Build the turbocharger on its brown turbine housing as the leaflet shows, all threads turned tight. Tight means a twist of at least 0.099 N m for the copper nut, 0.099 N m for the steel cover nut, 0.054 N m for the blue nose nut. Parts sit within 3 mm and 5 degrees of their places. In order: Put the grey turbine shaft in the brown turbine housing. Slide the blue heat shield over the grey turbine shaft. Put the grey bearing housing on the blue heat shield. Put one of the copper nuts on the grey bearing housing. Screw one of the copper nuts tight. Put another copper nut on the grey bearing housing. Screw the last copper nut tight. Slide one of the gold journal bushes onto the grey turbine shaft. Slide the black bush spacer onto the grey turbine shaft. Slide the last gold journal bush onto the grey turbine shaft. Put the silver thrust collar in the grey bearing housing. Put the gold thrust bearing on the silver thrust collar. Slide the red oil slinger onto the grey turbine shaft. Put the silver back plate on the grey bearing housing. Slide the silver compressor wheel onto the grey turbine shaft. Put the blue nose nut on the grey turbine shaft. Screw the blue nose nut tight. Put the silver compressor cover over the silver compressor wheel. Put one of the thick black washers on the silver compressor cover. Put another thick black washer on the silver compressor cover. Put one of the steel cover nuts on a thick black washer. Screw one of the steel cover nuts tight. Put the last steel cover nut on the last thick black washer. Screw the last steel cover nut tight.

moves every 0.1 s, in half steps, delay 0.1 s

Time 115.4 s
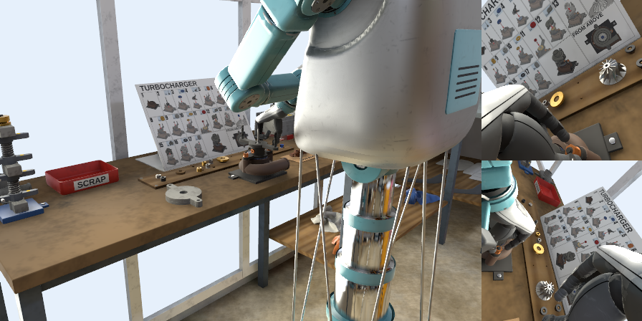C518 R545551577500600500400500503011t515529624i515565625m506544575e636525566 L518580547500600500589500455011t515472625i515436626m506457575e496526477

L480500496t500496499
L481500502t500494499
L483500511t501493498
L488500516t502492498
L496498520
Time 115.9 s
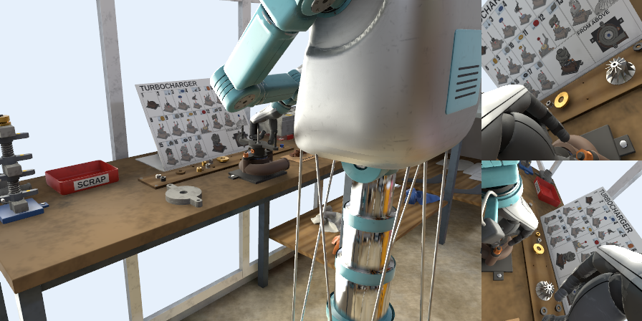C518 R545551577500600500400500503011t515529624i515565625m506544575e636525566 L514580547500600500589500455011t512472624i515436626m506457575e494526476

L504498521t504495499
L509500524t504499500
L516500520t503501501
L523500509t500503501
L522500494t499503501
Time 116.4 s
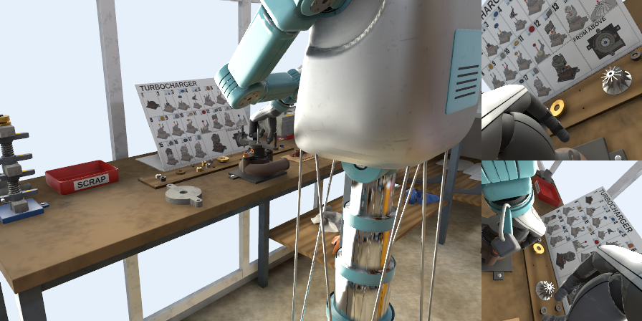C518 R545551577500600500400500503011t515529624i515565625m506544575e636525566 L515580552500600500589500455005t516467623i515436626m506457575e497525479

L514500483t499503501
L507500477
L501502478t498502500
L492502482
L487500485e484496490
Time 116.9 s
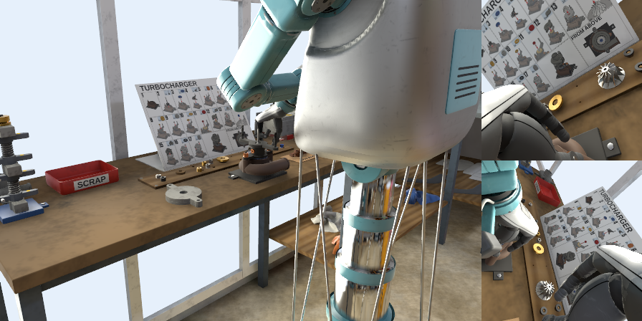C518 R545551577500600500400500503011t515529624i515565625m506544575e636525566 L519580548500600500589500455010t518471625i515436626m506457575e497527478

L482500488t496498499e483494492
L480500496t496496499e485496495
L481500504
L481500510t499494499
L488500516t501493499
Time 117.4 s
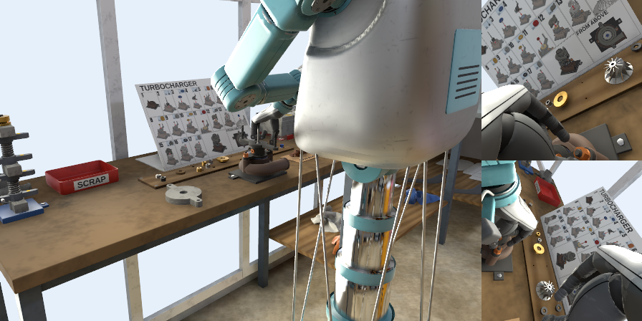C518 R545551577500600500400500503011t515529624i515565625m506544575e636525566 L515580546500600500589500455013t512474625i515436626m506457575e494526476

L496500518t503495500
L504498521t504497500
L507500524t505500501
L514500519t504502501
L521500509t502503501
